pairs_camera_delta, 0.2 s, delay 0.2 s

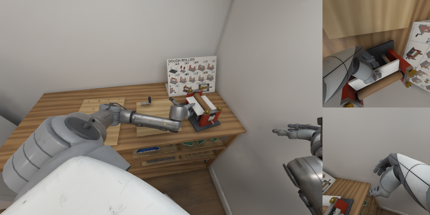R 465 83 442, -11 -3 99, 99 -11 11, 50, tips 13 18 134, 25 84 135, 6 84 136, -11 84 132. L 213 -12 794, 75 -46 48, 10 -63 -77, 2, tips 17 -41 134, 24 -60 136, 7 -59 136, -11 -57 131. Base. Head 36 47. Camera 688, 0 -68 -73

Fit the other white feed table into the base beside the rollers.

R: position x=+0 y=+0 z=+0 grip=-1 thumb thumb_x=+0 thumb_y=+0 thumb_z=+0 index index_x=+0 index_y=+0 index_z=+0 middle middle_x=+0 middle_y=+0 middle_z=+0 ring ring_x=+0 ring_y=+0 ring_z=+0 | L: position x=+0 y=+6 z=+7 rotation rx=+0.0 ry=+0.0 rz=+0.0 grip=-2 thumb thumb_x=-3 thumb_y=-25 thumb_z=-10 index index_x=-2 index_y=+18 index_z=-8 middle middle_x=-1 middle_y=+6 middle_z=-3 ring ring_x=+0 ring_y=+3 ring_z=-2 | base forward=+0 left=+0 turn_left=+0.0 | head pan=-0.1 tilt=+0.0
